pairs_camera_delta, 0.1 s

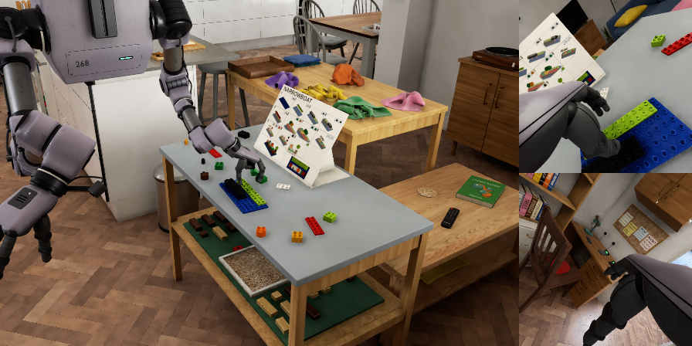R -414 162 823, -22 94 26, -40 16 -90, 96, tips 15 -12 123, 26 105 124, 5 106 125, -16 106 122, -40 102 103. L -35 24 1697, -1 89 46, -91 18 -37, 54, tips 15 -12 124, 24 -80 126, 5 -81 125, -11 -41 62, -27 -39 56. Base. Camera 869, 1 -89 -46

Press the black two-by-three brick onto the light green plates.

R: position x=+0 y=+0 z=+0 thumb thumb_x=+0 thumb_y=+0 thumb_z=+0 index index_x=+0 index_y=+0 index_z=+0 ring ring_x=+0 ring_y=+0 ring_z=+0 | L: position x=+43 y=-11 z=+10 rotation rx=+0.0 ry=+1.3 rz=+0.7 grip=+1 thumb thumb_x=+0 thumb_y=+1 thumb_z=+0 index index_x=+0 index_y=+0 index_z=+0 middle middle_x=+0 middle_y=+0 middle_z=+0 ring ring_x=+0 ring_y=+0 ring_z=+3 little little_x=+0 little_y=+1 little_z=+3 | base forward=+0 left=+0 turn_left=+0.0
